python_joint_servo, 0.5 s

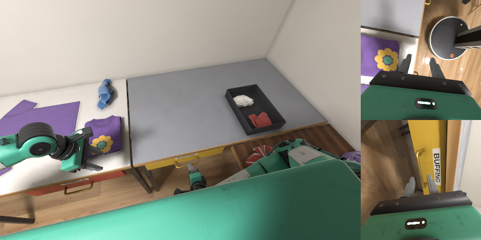R joints 33 34 -111 111 -33 -87 22, 362 -118 731, 82 1 -57, 57 1 82, 33. L joints 65 70 -87 132 78 -62 -28, 399 235 954, 2 -34 -94, -100 -3 -1, 51. Torso joints 725. Base. Head -12 54. Camera 125 -14 1507, 57 -12 -81, -21 -98 0
right.servo_j([0.576, 0.589, -1.946, 1.939, -0.577, -1.523, 0.389])
right.gripper.move(0.033)
left.servo_j([1.130, 1.226, -1.521, 2.299, 1.363, -1.084, -0.494])
left.gripper.move(0.051)
torso.move(0.725)
base.move(0.000, 0.000, 0.000)
head.move(-0.211, 0.942)

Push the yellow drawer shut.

right.servo_j([0.609, 0.669, -1.908, 2.125, -0.400, -1.534, 0.288])
right.gripper.move(0.043)
